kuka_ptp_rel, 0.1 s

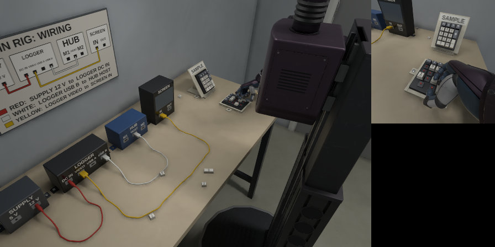R joints -64 48 29 101 -70 30 158, 212 -393 30, 5 53 -85, 96 -26 -11, 14, tips 14 20 91, 15 57 89, 5 36 62, -8 34 56, -18 33 50. Torso joints 738. Base. Camera 74 677 730, 29 -72 -63, -92 -38 0

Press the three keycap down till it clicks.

PTP_REL {A1 -0.14, A2 0.03, A3 -0.03, A4 0.15, A5 -0.04, A6 -0.19, A7 0.07}
GRIP(17.6)
SET_index({index_x -0.3, index_y 1.1, index_z 0.9})
SET_torso({t1 9.0})
